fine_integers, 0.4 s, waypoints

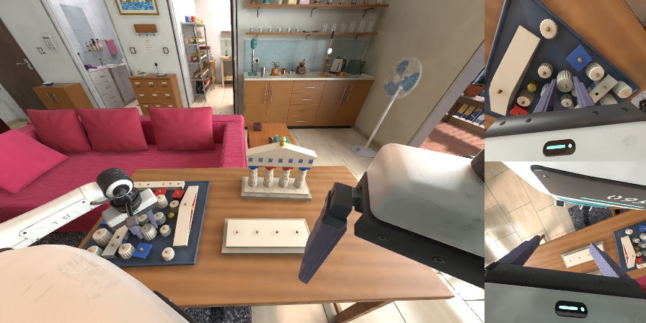R 248 -60 374, 0 0 -100, 1 100 0, 128. L 253 489 45, 3 12 -99, -96 27 1, 41. Base. Camera 146 41 592, 69 38 -61, 48 -88 0
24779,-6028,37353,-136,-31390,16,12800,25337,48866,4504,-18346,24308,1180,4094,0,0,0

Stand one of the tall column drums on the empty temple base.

24780,-6031,37354,-137,-31391,16,12800,25807,48008,7887,-18345,24315,1183,2800,-2,4,4
